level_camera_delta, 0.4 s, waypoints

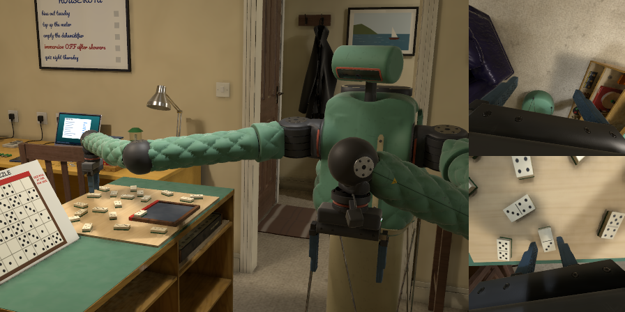R -589 604 2008, 0 100 0, -14 0 -99, 39. L 214 411 854, 0 100 0, -93 0 36, 110. Base. Camera 652, 0 22 98, 100 -1 0

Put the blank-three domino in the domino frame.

R500517500 L500500500 B500500500
